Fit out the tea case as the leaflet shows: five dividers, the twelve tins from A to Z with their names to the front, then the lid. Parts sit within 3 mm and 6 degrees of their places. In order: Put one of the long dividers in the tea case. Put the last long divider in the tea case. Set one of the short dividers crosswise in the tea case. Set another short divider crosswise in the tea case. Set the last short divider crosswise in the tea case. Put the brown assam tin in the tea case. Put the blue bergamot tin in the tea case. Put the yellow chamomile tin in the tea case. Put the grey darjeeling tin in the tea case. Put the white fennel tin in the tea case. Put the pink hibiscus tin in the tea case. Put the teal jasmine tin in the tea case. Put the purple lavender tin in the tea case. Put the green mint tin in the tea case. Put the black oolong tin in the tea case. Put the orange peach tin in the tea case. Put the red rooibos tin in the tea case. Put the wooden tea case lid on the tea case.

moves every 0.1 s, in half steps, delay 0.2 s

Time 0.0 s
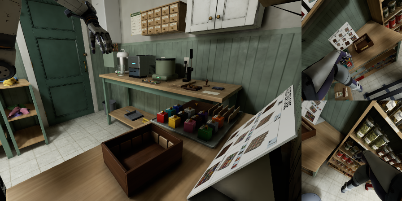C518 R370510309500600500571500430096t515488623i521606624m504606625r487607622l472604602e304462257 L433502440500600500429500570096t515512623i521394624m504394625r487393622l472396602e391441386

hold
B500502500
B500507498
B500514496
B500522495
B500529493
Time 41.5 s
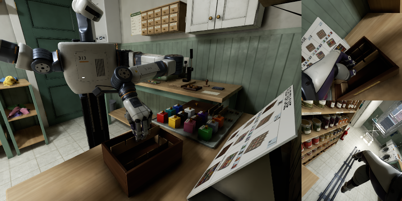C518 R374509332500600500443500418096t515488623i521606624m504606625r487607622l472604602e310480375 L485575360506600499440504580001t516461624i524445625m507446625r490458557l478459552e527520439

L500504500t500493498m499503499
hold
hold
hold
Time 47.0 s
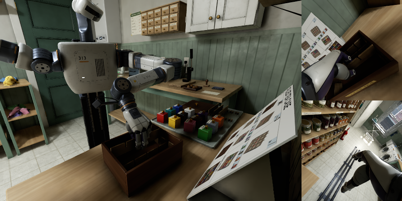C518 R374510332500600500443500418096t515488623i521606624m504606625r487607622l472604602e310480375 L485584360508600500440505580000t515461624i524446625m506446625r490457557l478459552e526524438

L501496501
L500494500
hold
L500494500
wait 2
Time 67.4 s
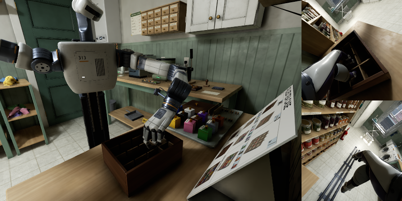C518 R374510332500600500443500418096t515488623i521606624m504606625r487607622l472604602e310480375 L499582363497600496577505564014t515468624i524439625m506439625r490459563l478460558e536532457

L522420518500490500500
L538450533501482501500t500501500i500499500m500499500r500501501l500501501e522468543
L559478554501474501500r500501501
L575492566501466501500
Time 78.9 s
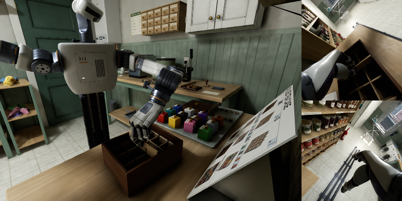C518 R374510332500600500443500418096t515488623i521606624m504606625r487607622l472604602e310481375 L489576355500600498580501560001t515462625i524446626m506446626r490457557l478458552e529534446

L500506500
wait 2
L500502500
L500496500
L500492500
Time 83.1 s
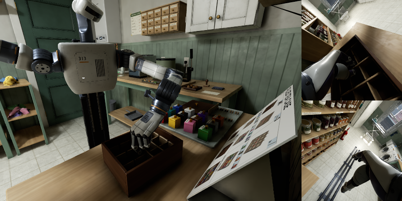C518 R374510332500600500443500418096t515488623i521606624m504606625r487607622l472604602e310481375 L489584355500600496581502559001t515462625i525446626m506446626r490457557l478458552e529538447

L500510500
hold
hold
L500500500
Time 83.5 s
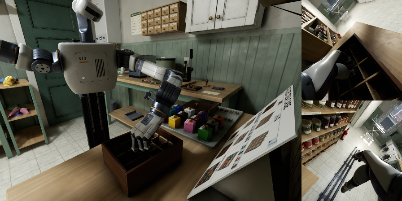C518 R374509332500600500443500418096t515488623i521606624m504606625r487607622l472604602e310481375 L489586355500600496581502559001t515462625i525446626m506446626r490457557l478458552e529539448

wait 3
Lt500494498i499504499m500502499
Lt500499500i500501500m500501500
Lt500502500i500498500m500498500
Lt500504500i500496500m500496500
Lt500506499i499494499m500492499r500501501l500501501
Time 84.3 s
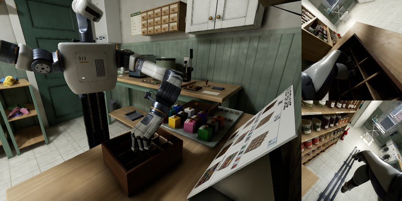C518 R374509332500600500443500418096t515488623i521606624m504606625r487607622l472604602e310481375 L489586355500600496581502559003t515463625i525445626m506446626r490457557l478458552e529539448

Li499493499r500502503l501502503
Lt500502500i499496500m500497500r500501503l500501503
Li500499500r500503504
L500494500t500499500i500501500r500501505l501502503
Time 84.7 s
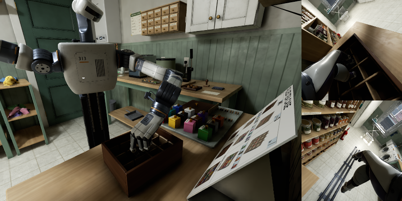C518 R374510332500600500443500418096t515488623i521606624m504606625r487607622l472604602e310481375 L489586355500600496581502559015t515469624i524438626m506438625r490459560l478460555e529539448

L500476500l501501503
L500450500t500499500r500499504l501501503
L501416501r500500502
L509406508500496500500r500500501l500500501
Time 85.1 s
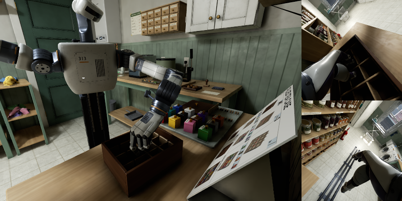C518 R374510332500600500443500418096t515488623i521606624m504606625r487607622l472604602e310481375 L489581355500600496581502559014t515468625i524439626m506439626r490460565l479461558e529537447

L522424521500490500500
L541456539500482500500t500501500i500499500m500499500e532476547
L561482558501472501500e541482575
L575496572501466501500
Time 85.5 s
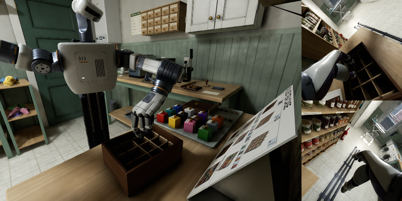C518 R373510332500600500443500418096t515488623i521606624m504606625r487607622l472604602e310481375 L493566359501600496577502564013t515467625i524439626m506439626r490460566l479461559e534531452

L583500581501464501500
L585500584501462501500
L584500583501460501500
L584500583500460500500
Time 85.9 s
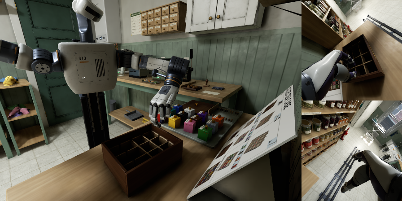C518 R374509332500600500443500418096t515488623i521606624m504606625r487607622l472604602e310481375 L509566374501600497558502581015t515468625i524438626m506438626r490460566l479461559e542529473

L585502584500460500500e510478612
L587500583501462501500e504470606
L587500583501462501500
L587500583501462501500
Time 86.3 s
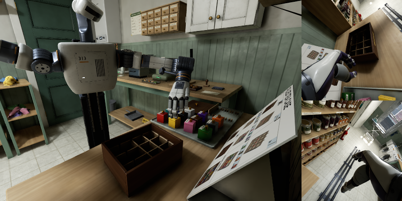C518 R374510332500600500443500418096t515488623i521606624m504606625r487607622l472604602e310481375 L527566391501600497534502594015t515468625i524438626m506438626r490460566l479461559e544525496

L585500584501460501500
L585500584501460501500
L585500584501460501500
L585500581500462500500
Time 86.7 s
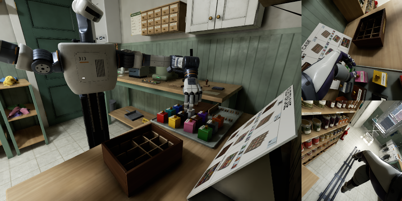C518 R374509332500600500443500418096t515488623i521606624m504606625r487607622l472604602e310481375 L544566408501600498506502600015t515468625i524438626m506438626r490460566l479461559e541519515

L587500583500460500500
L585500584503462500500
L584500583501462501500
L584500583501462501500
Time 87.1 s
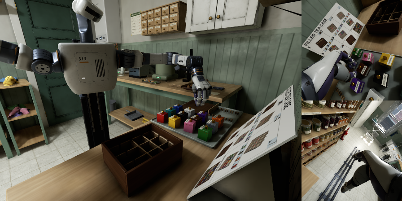C518 R374509332500600500443500418096t515488623i521606624m504606625r487607622l472604602e310481375 L562566425501600498479502598015t515468625i524438626m506438626r490460566l479461559e536514529

L587500583500460500500
L587504586501460499500
L585512584500460500500
L583522581501462501500
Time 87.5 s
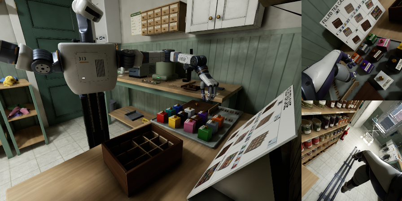C518 R374510332500600500443500418096t515488623i521606624m504606625r487607622l472604602e310481375 L579566442501600499453501588015t515468625i524438626m506438626r490460566l479461559e531509537

L578538575501464501500
L564548561503470500500
L546554544501478499500
L529548528501488499500
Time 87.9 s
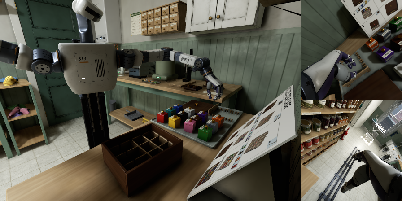C518 R374509332500600500443500418096t515488623i521606624m504606625r487607622l472604602e310481375 L594573457499600500433500574015t515468625i524438626m506438626r490460566l479461559e530507539

L513534512
L503520503500498500500
hold
hold
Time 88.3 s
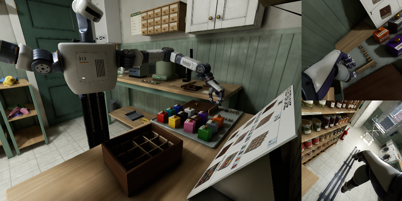C518 R374510332500600500443500418096t515488623i521606624m504606625r487607622l472604602e310481375 L598580460500600500429500570015t515468625i524438626m506438626r490460566l479461559e530508538

hold
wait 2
L500506500
L500514500
L500528500
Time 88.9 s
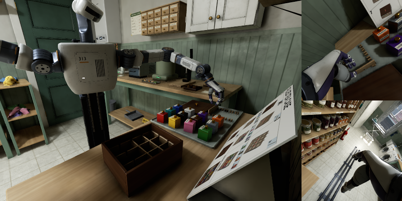C518 R374510332500600500443500418096t515488623i521606624m504606625r487607622l472604602e310481375 L598581460500600500429500570015t515468625i524438626m506438626r490460566l479461559e530508538

L500534500t500494500i500506500m500506500
L499532499
L497522500t500494500i500506500m500506500
Lt500494500i500506500m500506500
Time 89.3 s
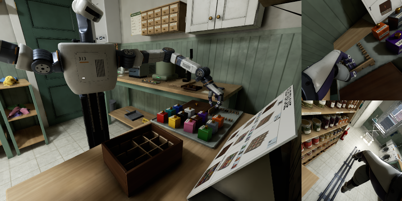C518 R374510332500600500443500418096t515488623i521606624m504606625r487607622l472604602e310481375 L598586460500600500429500570007t515464625i524442626m506442626r490460566l479461559e531509537

L500502500t500494500i500506500m500506500
Lt500495498i499502498m500502498
L500502500t501491496i498503498m500503497r500500497l501499498
Lm500502497
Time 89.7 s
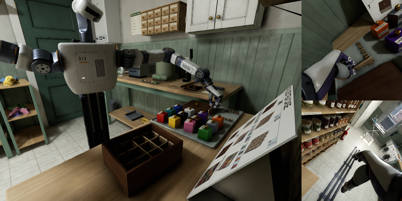C518 R373510332500600500443500418096t515488623i521606624m504606625r487607622l472604602e310481375 L598588460500600500429500570002t515463626i525446627m506446627r490460566l479461559e532509536

Lt501489497i499506498m500506498r500500497l501500497
Li499507498r500500497l500500498
L500490500
L500476500t501490497m499506498r500500497l500500498
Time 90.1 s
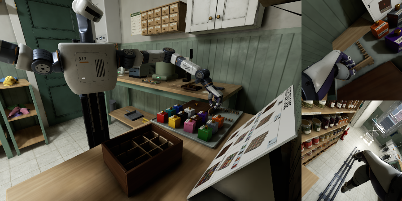C518 R374510332500600500443500418096t515488623i521606624m504606625r487607622l472604602e310481375 L598588461500600500429500570001t515461625i524446626m507446626r490460562l479461556e532509536

L501450499
L499418499r500499498l500499498e488492519
L491398492500504500500e486496520
L478394479499508499500e488492516
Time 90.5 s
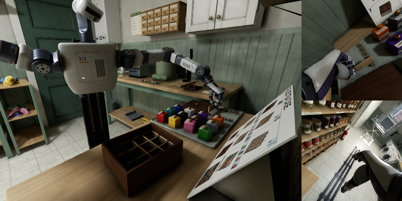C518 R374509332500600500443500418096t515488623i521606624m504606625r487607622l472604602e310481375 L598578460500600500429500570001t515462625i524446626m507446626r490460559l479460554e530508538

L458412460500514500500r500499499l500499499e496494504
L439440442500520500500e501502499
L426470427499524501500
L419488420499528501500i499505498r499499499
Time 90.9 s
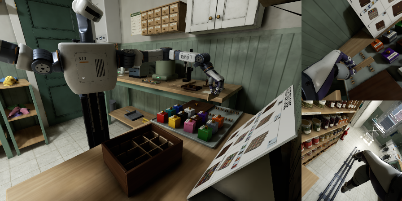C518 R373510332500600500443500418096t515488623i521606624m504606625r487607622l472604602e310481375 L590561453500600500435501576001t515462625i524446626m507446626r490459558l478459553e529507540

L413498417499530501500
L412502416497530500500
L410502414497530500500
L412500416499530501500
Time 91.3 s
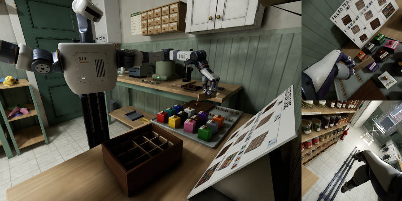C518 R374509332500600500443500418096t515488623i521606624m504606625r487607622l472604602e310481375 L573559437500600498452502588001t515462625i525446626m507446626r490458558l478459553e532510536

L412500413499530501500
L412500413497530500500
L412500416497530500500
L412498416497530500500e528522427
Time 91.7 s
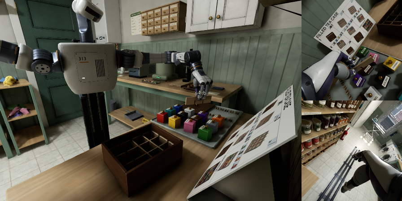C518 R374510332500600500443500418096t515488623i521606624m504606625r487607622l472604602e310481375 L555559420500600497471502596001t515462625i525446626m507446626r490458558l478459553e537515526

L412500416499530501500e525524422
L413500414499530501500
L412502416499530501500
L415500416499530499500
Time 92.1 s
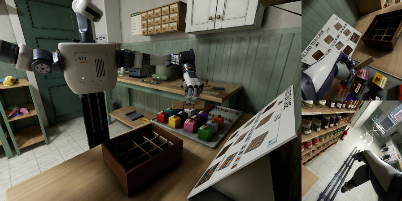C518 R374509332500600500443500418096t515488623i521606624m504606625r487607622l472604602e310481375 L537559402499600497492503600001t515462625i525446626m507446626r490458558l478459553e542520510

L412500416499530499500
L412500416497530500500
L412500416497530500500e495518395
L413500417497530500500e489510396
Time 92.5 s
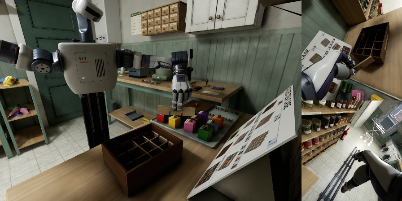C518 R374510332500600500443500418096t515488623i521606624m504606625r487607622l472604602e310481375 L519559385498600496513504599001t515462625i525446626m507446626r490458558l478459553e544526490

L413498417497528500500
L413500417497528500500
L412502416497530500500
L412504416497530500500
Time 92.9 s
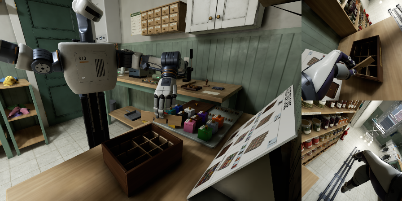C518 R374509332500600500443500418096t515488623i521606624m504606625r487607622l472604602e310481375 L502559368497600495533505594001t515462625i525446626m507446626r490458558l478459553e541528468

L416510420497528500500
L426520430499524499500
L442524445499520499500e462506436
L459520461499514501500
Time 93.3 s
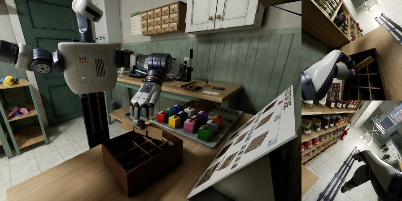C518 R373510332500600500443500418096t515488623i521606624m504606625r487607622l472604602e310481375 L485561352497600495551506586001t515462625i525446626m507446626r490458558l478459553e532531449

L481510479
L493504493499502501500
hold
hold
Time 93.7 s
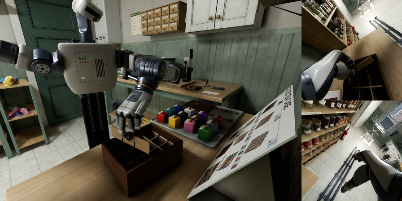C518 R374510332500600500443500418096t515488623i521606624m504606625r487607622l472604602e310481375 L479564347496600495556507582001t515462625i525446626m507446626r490458558l478459553e528532443

L500500500
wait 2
L500502500501500496500t502489497i499505499m499507497
L499504499501500493500
L499510499500498492500
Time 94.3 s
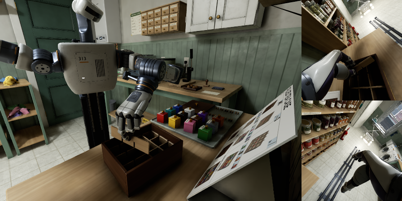C518 R374509332500600500443500418096t515488623i521606624m504606625r487607622l472604602e310481375 L479564347496600495556506582001t515462625i525446626m506446626r490458558l478459553e528532442

L499520499501498493500
L500530500501500496500
L500536500
L500534500500504500500
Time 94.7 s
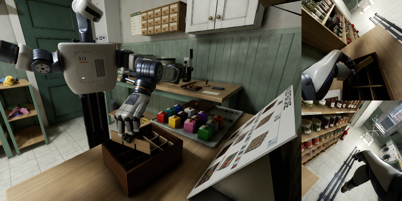C518 R373510332500600500443500418096t515488623i521606624m504606625r487607622l472604602e310481375 L479568347501600496556503583001t516462625i525446626m506447626r490458558l478459553e527532442

L500528500500508500500
L500516500500520500500
L500506500500530500500
L500502500500534500500
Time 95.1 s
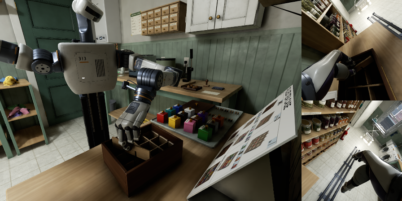C518 R374510332500600500443500418096t515488623i521606624m504606625r487607622l472604602e310481375 L479574347501600496561503579001t516462625i525446626m506447626r490458558l478459553e526535442

L500502500500532500500
L500500500500522500500
L500500500500512500500
hold
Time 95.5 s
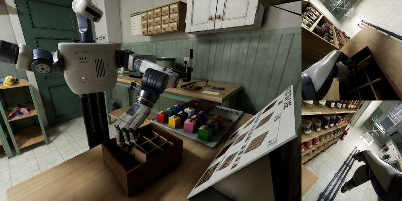C518 R374510332500600500443500418096t515488623i521606624m504606625r487607622l472604602e310481375 L479574347500600495576503564001t516462625i525446626m506447626r490458558l478459553e524536439

Li498506498m500504497
hold
hold
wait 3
L500500500499504501500
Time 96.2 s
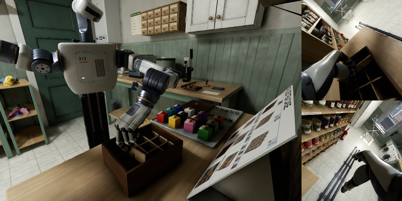C518 R374510332500600500443500418096t515488623i521606624m504606625r487607622l472604602e310481375 L479574347500600495578503563001t516462625i525446626m506447626r490458558l478459553e524536439

L500500500499510501500
L501502499500512503500
L501504499500510503500t500489496
L503510500500506503500
L501512501
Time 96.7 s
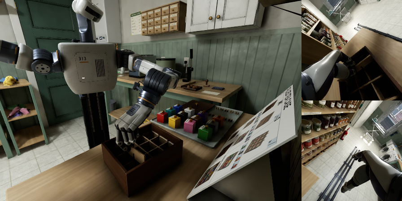C518 R374509332500600500443500418096t515488623i521606624m504606625r487607622l472604602e310481375 L479574347498600495581504558001t517462625i525445627m506447625r490458558l478459553e523537438

L500512500
hold
hold
L500502500
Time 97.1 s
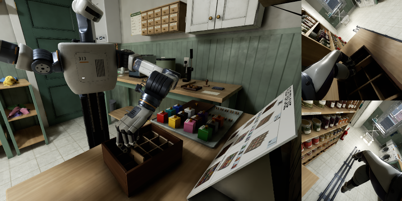C518 R374509332500600500443500418096t515488623i521606624m504606625r487607622l472604602e310481375 L479576347497600495582505557001t516462625i525445627m506447625r490458558l478459553e523538439

hold
hold
hold
hold
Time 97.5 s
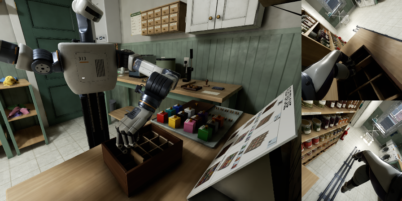C518 R374510332500600500443500418096t515488623i521606624m504606625r487607622l472604602e310481375 L479577347497600495582505557001t516462625i525446627m506447625r490458558l478459553e523538439

L501504499
L501510499e501496501
L500512500t499490497m500504499
L501512499
L501512499
L500512500
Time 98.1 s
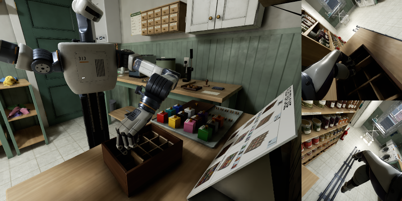C518 R374509332500600500443500418096t515488623i521606624m504606625r487607622l472604602e310481375 L479578347497600495582505557001t516462625i525446627m507446626r490458558l478459553e523538439

L500512500
L501514499
L500514500
L500512500
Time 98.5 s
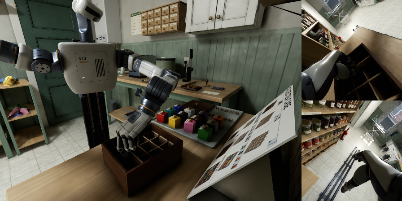C518 R374510332500600500443500418096t515488623i521606624m504606625r487607622l472604602e310481375 L479581347497600495582505557001t516462625i525446626m507446626r490458558l478459553e522539439

L500510500
L500510500
L500512500
L500512500
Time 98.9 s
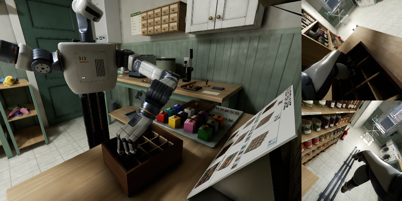C518 R374510332500600500443500418096t515488623i521606624m504606625r487607622l472604602e310481375 L479583347497600495582505557001t516462625i525446626m507447626r490458558l478459553e522540439

L499512499
L500510500
L500508500
hold
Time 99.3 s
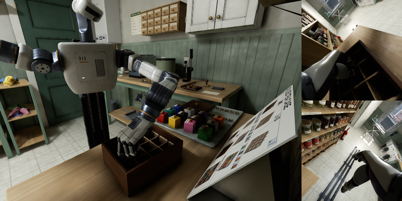C518 R374510332500600500443500418096t515488623i521606624m504606625r487607622l472604602e310481375 L479585347497600495582505557001t516462625i525446626m507447626r490458558l478459553e521541439

hold
L500500500
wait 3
Lt500491497i499505498m499503498
Lt500496499i499502499m500501499
